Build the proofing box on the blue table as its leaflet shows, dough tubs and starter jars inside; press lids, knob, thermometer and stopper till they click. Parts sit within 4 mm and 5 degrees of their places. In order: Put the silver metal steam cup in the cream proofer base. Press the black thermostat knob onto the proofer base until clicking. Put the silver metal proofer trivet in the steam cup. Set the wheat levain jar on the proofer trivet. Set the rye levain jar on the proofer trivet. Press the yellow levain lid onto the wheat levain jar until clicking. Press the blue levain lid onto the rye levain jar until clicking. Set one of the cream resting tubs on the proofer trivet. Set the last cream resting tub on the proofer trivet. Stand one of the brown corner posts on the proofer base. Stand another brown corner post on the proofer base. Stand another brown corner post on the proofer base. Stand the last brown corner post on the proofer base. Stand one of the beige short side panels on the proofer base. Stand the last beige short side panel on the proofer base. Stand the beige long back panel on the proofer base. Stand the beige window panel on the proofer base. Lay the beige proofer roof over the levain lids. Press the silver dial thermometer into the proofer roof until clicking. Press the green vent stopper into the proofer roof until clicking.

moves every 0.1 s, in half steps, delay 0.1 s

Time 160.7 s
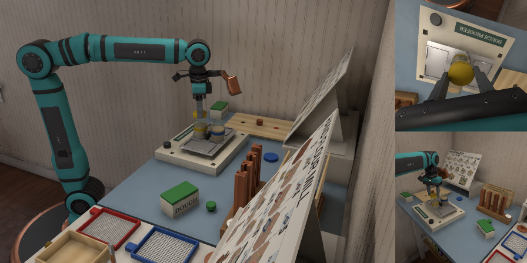C526 R495620528501600500498500600053

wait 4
R499498499
hold
hold
hold
R499502499
R499506499
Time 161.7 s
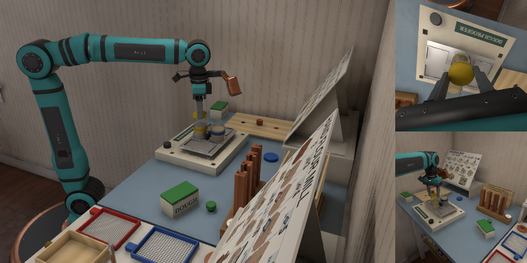C526 R495620528501600500498500600053

R499510499
R497512500
R497512500
R497512500
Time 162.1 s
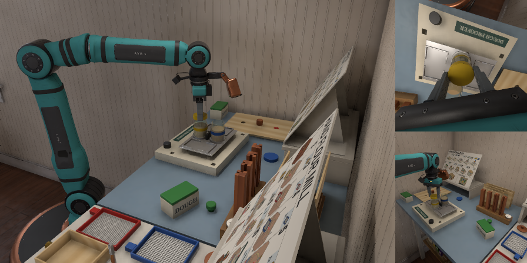C526 R495622528501600500498500600053

R497512500
R497514500
R497514500
R500512500
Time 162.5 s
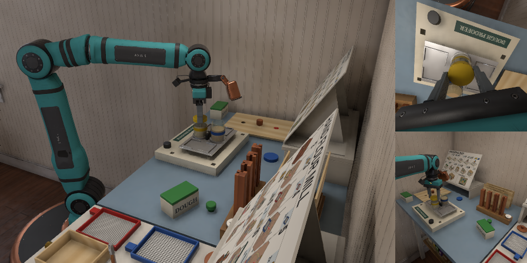C526 R495624528501600500498500600053

R500514500
hold
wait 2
R499506499
R499502499500500500512
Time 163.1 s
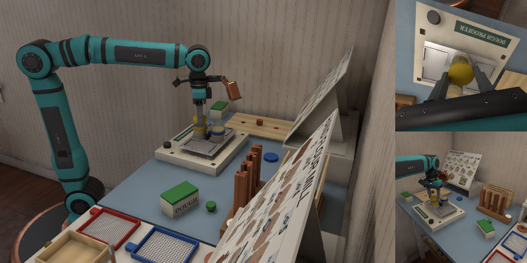C526 R495625528501600500498500600053

R499500499
hold
R496494501500500500500
R497492500
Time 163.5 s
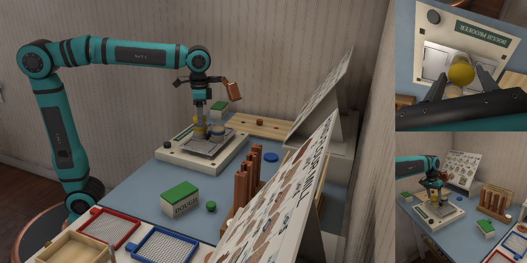C526 R495625528501600500498500600065

R499478501
R506460497500494500500
R532448490498476504500
R560450480500456508500
